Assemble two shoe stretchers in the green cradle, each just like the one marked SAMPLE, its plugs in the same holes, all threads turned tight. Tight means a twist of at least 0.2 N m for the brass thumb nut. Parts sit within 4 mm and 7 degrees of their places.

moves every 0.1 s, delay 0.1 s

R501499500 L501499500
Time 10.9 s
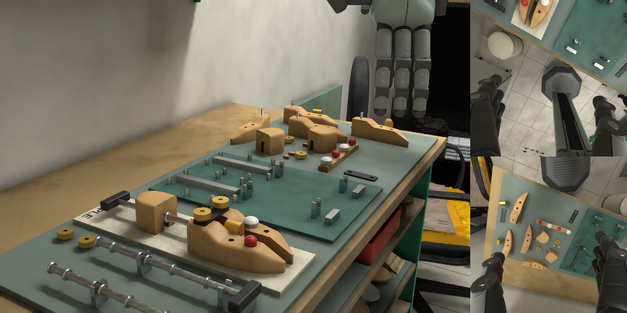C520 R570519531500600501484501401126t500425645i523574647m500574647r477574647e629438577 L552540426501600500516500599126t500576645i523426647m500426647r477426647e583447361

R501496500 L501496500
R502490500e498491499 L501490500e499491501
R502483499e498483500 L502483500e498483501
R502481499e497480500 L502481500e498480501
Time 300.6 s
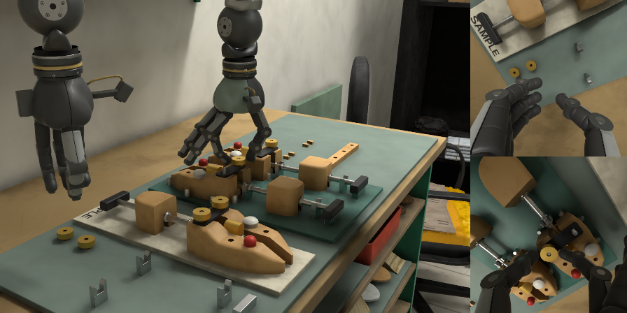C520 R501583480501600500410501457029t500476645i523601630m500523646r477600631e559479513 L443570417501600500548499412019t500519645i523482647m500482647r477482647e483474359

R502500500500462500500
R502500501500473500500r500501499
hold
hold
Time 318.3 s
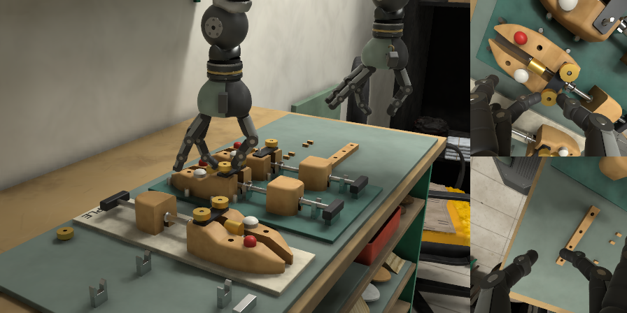C520 R575570519501600499400501503031t500475645i523602630m500523646r477603629e634473553 L495582469501600499600499495020t500520645i523423645m500483646r477420645e497461410

L500500499500491500500t500499500m500502500
L501499499500473500500t500501500m500499500e492514494
L501499498500454500500e487523489
L500499498500445500500t500501499m500500499
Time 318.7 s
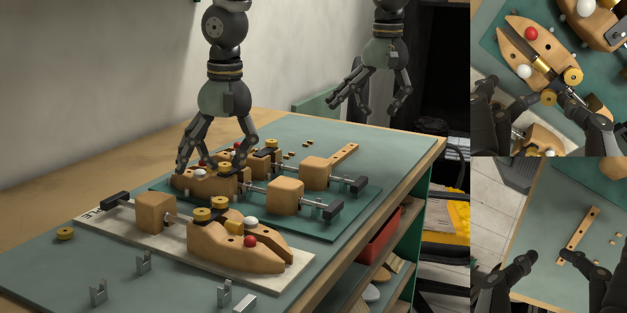C520 R575570519501600499400501503031t500475645i523602630m500523646r477603629e634473553 L495582469501600499597500523023t500521645i523423645m500480647r477420645e495463409

L500498497500445500500t500501500m500500499
L501498498500444501500t500503500m500498500
L501499498500444501500t500503500m500497500
L501500498500444500500m500498500
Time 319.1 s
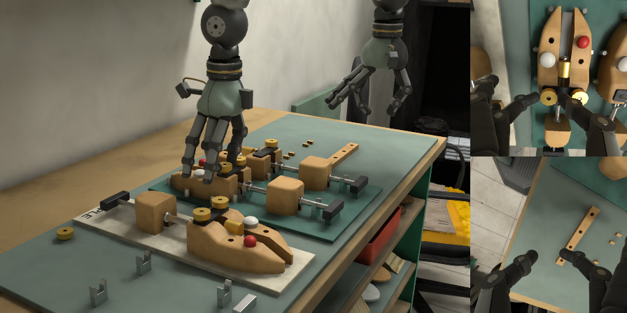C520 R575570519501600499400501503031t500475645i523602630m500523646r477603629e634473553 L495582469500600499548501588026t500523645i523422645m500480646r477420645e491471405

L501500499500444500500t500501500i500490495m500498500r500491495e497512498
L500500499500444500500i500486492r500487492
L500499498500444500500i500482490r500487492
L501499498500444501500i500484489r500488492e497512497
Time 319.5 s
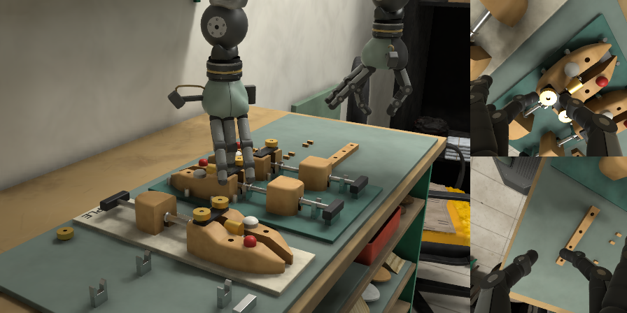C520 R575570519501600499400501503031t500475645i523602630m500523646r477603629e634473553 L495582469501600499466501594029t500525645i523413640m500477646r477412640e489477403

L501499498500444501500i500488491r500489491e499508500
L501499499500445500500r500491493e500503501
L500500499500444500500i500498498e501499502
L500499499500445500500e502498504
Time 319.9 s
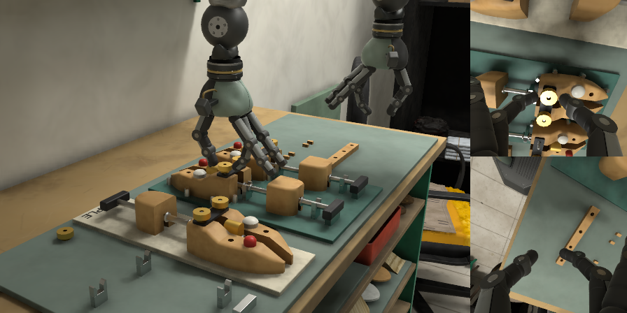C520 R575570519501600499400501503031t500475645i523602630m500523646r477603629e634473553 L495582469501600499407501538030t500525645i523402634m500477646r477401633e488480402

L501499499500444500500r500497497e500501501
L501499499500444501500i500497498e500500501
L500500498500444501500e500503501
L500499499500443500500i500496497r500497497e501499502
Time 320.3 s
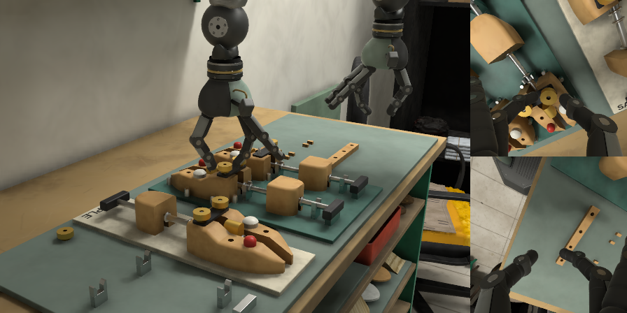C520 R575570519501600499400501503031t500475645i523602630m500523646r477603629e634473553 L495582469500600499410500456030t500525645i523403634m500477646r477400631e488480402

L500500498500445500500i500495496e501501502
L500499499500444500500e501498502
L501499499501443500500
L501499499501443501500e500499500
